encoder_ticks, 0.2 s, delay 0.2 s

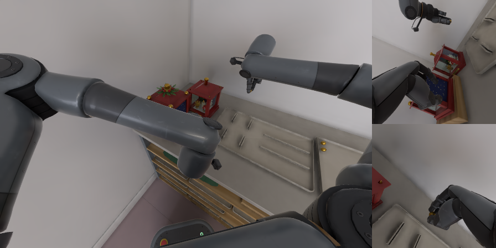R joints 81 87 -81 103 64 -82 79, 618 -430 189, -10 -9 -99, 72 -69 -1, 9, tips 16 32 124, 24 57 125, 6 59 124, -13 42 58. L joints 103 30 -86 123 -149 97 -98, 457 -85 146, 61 21 -76, -74 48 -46, 17, tips 17 -23 124, 25 -69 125, 6 -44 75, -13 -40 67. Torso joints 541. Base. Camera 129 -15 517, 68 -13 -72, -18 -98 0
2975,3033,1132,3219,2779,1113,2944,9,16,32,124,24,57,125,6,59,124,-13,42,58,3219,2392,1073,3444,350,3148,930,17,17,-23,124,25,-69,125,6,-44,75,-13,-40,67,541,0,0,2048

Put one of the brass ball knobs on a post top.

3025,2871,1133,3062,2786,1160,2812,0,18,41,121,24,52,124,6,57,123,-13,42,58,3218,2392,1071,3445,349,3148,931,17,17,-23,123,25,-69,125,6,-44,75,-13,-40,66,542,0,0,2048
